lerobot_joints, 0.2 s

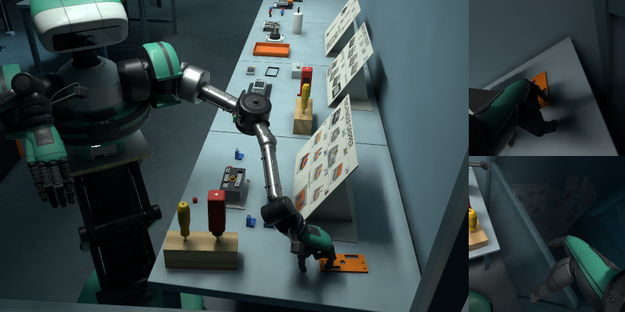R joints 87 57 -53 141 -106 106 -106, 358 -138 300, -1 0 -100, 100 1 -1, 96, tips 15 -12 123, 21 106 124, 4 106 125, -13 107 122, -28 104 102. L joints 78 42 -90 64 45 -81 104, 610 396 21, 2 2 -100, -29 -96 -2, 30, tips 15 -16 124, 15 -78 125, 6 -43 74, -10 -40 66, -22 -39 59. Torso joints 297. Base. Camera 1209 -144 883, -74 37 -55, 45 89 0
{"right_j1.pos": 86.7, "right_j2.pos": 56.6, "right_j3.pos": -53.4, "right_j4.pos": 140.8, "right_j5.pos": -106.5, "right_j6.pos": 105.6, "right_j7.pos": -106.1, "right_grip.pos": 100, "right_thumb_x.pos": 15.0, "right_thumb_y.pos": -12.0, "right_thumb_z.pos": 123.1, "right_index_x.pos": 21.1, "right_index_y.pos": 105.7, "right_index_z.pos": 124.2, "right_middle_x.pos": 4.0, "right_middle_y.pos": 106.3, "right_middle_z.pos": 125.3, "right_ring_x.pos": -12.5, "right_ring_y.pos": 106.7, "right_ring_z.pos": 121.6, "right_little_x.pos": -28.1, "right_little_y.pos": 104.4, "right_little_z.pos": 102.2, "left_j1.pos": 78.0, "left_j2.pos": 41.7, "left_j3.pos": -90.3, "left_j4.pos": 63.9, "left_j5.pos": 45.3, "left_j6.pos": -81.3, "left_j7.pos": 104.4, "left_grip.pos": 31, "left_thumb_x.pos": 14.9, "left_thumb_y.pos": -15.8, "left_thumb_z.pos": 124.4, "left_index_x.pos": 14.9, "left_index_y.pos": -77.6, "left_index_z.pos": 125.3, "left_middle_x.pos": 6.5, "left_middle_y.pos": -43.0, "left_middle_z.pos": 74.1, "left_ring_x.pos": -10.0, "left_ring_y.pos": -40.4, "left_ring_z.pos": 65.6, "left_little_x.pos": -21.8, "left_little_y.pos": -38.7, "left_little_z.pos": 59.1, "t1.pos": 297.2, "forward.pos": 0.0, "left.pos": 0.0, "turn_left.pos": 0.0}

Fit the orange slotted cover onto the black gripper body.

{"right_j1.pos": 86.7, "right_j2.pos": 56.6, "right_j3.pos": -53.5, "right_j4.pos": 140.7, "right_j5.pos": -106.5, "right_j6.pos": 105.6, "right_j7.pos": -106.1, "right_grip.pos": 100, "right_thumb_x.pos": 14.9, "right_thumb_y.pos": -12.0, "right_thumb_z.pos": 123.1, "right_index_x.pos": 21.1, "right_index_y.pos": 105.6, "right_index_z.pos": 124.3, "right_middle_x.pos": 3.9, "right_middle_y.pos": 106.3, "right_middle_z.pos": 125.3, "right_ring_x.pos": -12.6, "right_ring_y.pos": 106.7, "right_ring_z.pos": 121.6, "right_little_x.pos": -28.1, "right_little_y.pos": 104.3, "right_little_z.pos": 102.2, "left_j1.pos": 78.2, "left_j2.pos": 40.0, "left_j3.pos": -90.6, "left_j4.pos": 65.7, "left_j5.pos": 45.7, "left_j6.pos": -83.8, "left_j7.pos": 107.4, "left_grip.pos": 30, "left_thumb_x.pos": 14.7, "left_thumb_y.pos": -15.8, "left_thumb_z.pos": 124.4, "left_index_x.pos": 15.2, "left_index_y.pos": -77.6, "left_index_z.pos": 125.2, "left_middle_x.pos": 6.5, "left_middle_y.pos": -43.1, "left_middle_z.pos": 73.6, "left_ring_x.pos": -10.0, "left_ring_y.pos": -40.0, "left_ring_z.pos": 65.0, "left_little_x.pos": -21.6, "left_little_y.pos": -38.8, "left_little_z.pos": 59.1, "t1.pos": 296.8, "forward.pos": 0.1, "left.pos": -0.1, "turn_left.pos": 0.0}
